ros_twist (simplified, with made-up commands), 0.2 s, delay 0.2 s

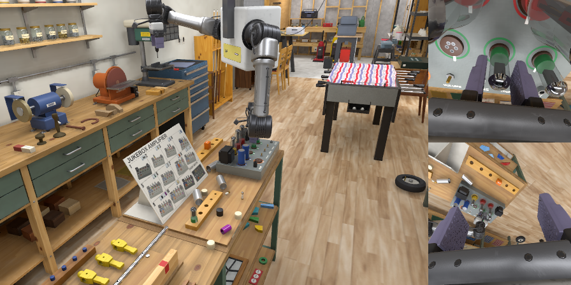R 415 -170 628, 0 0 -100, 0 -100 0, 94. L -22 50 122, 0 0 -100, -71 -70 0, 33. Base. Camera 735 1448 808, -32 -86 -41, -93 36 -2

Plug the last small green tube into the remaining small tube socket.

right_twist: {linear: {x: 0.000, y: 0.000, z: 0.000}, angular: {x: 0.00, y: 0.00, z: 0.00}}
right_gripper: {position: 0.094}
left_twist: {linear: {x: -0.001, y: -0.001, z: 0.066}, angular: {x: 0.00, y: 0.00, z: 0.00}}
left_gripper: {position: 0.038}
cmd_vel: {linear: {x: 0.000, y: 0.000}, angular: {z: 0.00}}
